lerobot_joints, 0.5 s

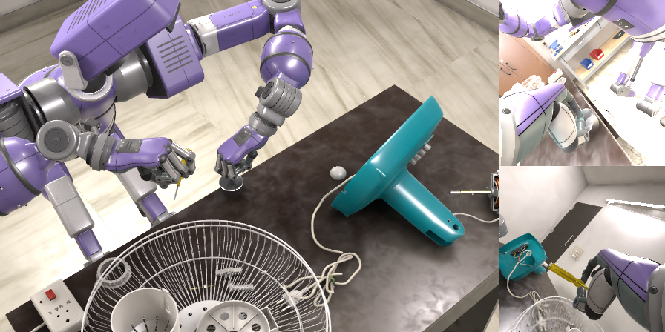R joints 143 53 -72 128 -116 48 -135, 519 -11 292, 48 39 -78, 52 60 61, 1, tips 19 34 106, 20 57 108, 6 45 63, -10 43 55. L joints -18 99 54 129 -52 60 113, 374 192 42, 5 -9 -99, 17 98 -8, 0, tips 18 -36 106, 19 -54 108, 6 -43 68, -10 -41 61. Torso joints 212. Camera 1203 -369 1143, -55 40 -73, 61 79 -3
{"right_j1.pos": 142.9, "right_j2.pos": 52.7, "right_j3.pos": -72.5, "right_j4.pos": 128.0, "right_j5.pos": -115.8, "right_j6.pos": 47.7, "right_j7.pos": -134.9, "right_grip.pos": 2, "right_thumb_x.pos": 18.9, "right_thumb_y.pos": 34.2, "right_thumb_z.pos": 105.7, "right_index_x.pos": 20.0, "right_index_y.pos": 56.7, "right_index_z.pos": 107.5, "right_middle_x.pos": 6.4, "right_middle_y.pos": 44.7, "right_middle_z.pos": 62.8, "right_ring_x.pos": -9.9, "right_ring_y.pos": 42.7, "right_ring_z.pos": 55.3, "left_j1.pos": -18.1, "left_j2.pos": 99.2, "left_j3.pos": 54.4, "left_j4.pos": 128.5, "left_j5.pos": -52.1, "left_j6.pos": 59.7, "left_j7.pos": 113.4, "left_grip.pos": 0, "left_thumb_x.pos": 17.6, "left_thumb_y.pos": -35.8, "left_thumb_z.pos": 106.2, "left_index_x.pos": 18.9, "left_index_y.pos": -53.6, "left_index_z.pos": 107.8, "left_middle_x.pos": 6.5, "left_middle_y.pos": -43.4, "left_middle_z.pos": 67.7, "left_ring_x.pos": -9.8, "left_ring_y.pos": -41.0, "left_ring_z.pos": 60.6, "t1.pos": 212.3}

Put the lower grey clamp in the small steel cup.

{"right_j1.pos": 142.8, "right_j2.pos": 52.8, "right_j3.pos": -72.5, "right_j4.pos": 128.0, "right_j5.pos": -115.8, "right_j6.pos": 47.7, "right_j7.pos": -134.8, "right_grip.pos": 1, "right_thumb_x.pos": 20.4, "right_thumb_y.pos": 41.1, "right_thumb_z.pos": 103.0, "right_index_x.pos": 19.9, "right_index_y.pos": 48.7, "right_index_z.pos": 102.7, "right_middle_x.pos": 6.5, "right_middle_y.pos": 44.7, "right_middle_z.pos": 62.7, "right_ring_x.pos": -9.9, "right_ring_y.pos": 42.4, "right_ring_z.pos": 55.6, "left_j1.pos": -20.6, "left_j2.pos": 100.4, "left_j3.pos": 55.9, "left_j4.pos": 131.0, "left_j5.pos": -53.9, "left_j6.pos": 56.5, "left_j7.pos": 115.9, "left_grip.pos": 0, "left_thumb_x.pos": 17.5, "left_thumb_y.pos": -37.8, "left_thumb_z.pos": 105.6, "left_index_x.pos": 19.4, "left_index_y.pos": -51.4, "left_index_z.pos": 106.6, "left_middle_x.pos": 6.4, "left_middle_y.pos": -43.5, "left_middle_z.pos": 67.7, "left_ring_x.pos": -9.8, "left_ring_y.pos": -41.0, "left_ring_z.pos": 61.0, "t1.pos": 213.0}
